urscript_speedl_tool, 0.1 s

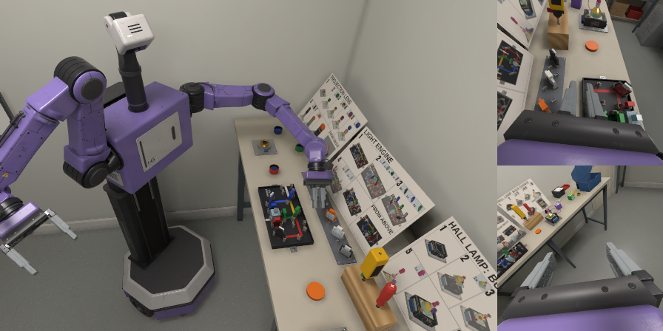R -428 675 395, 75 50 -44, -56 11 -82, 94. L 295 880 732, 3 60 -80, -100 -1 -4, 17. Base. Camera 1000, 3 69 73, 100 -5 0

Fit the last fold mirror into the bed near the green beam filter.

speedl(in_tool([0.000, 0.000, 0.000, 0.00, 0.00, 0.00]), a=5) # right
rq_move(0) # right
speedl(in_tool([0.075, -0.061, 0.104, 0.59, 0.02, -0.45]), a=5) # left
rq_move(210) # left
set_base([0.000, 0.000, 0.00])
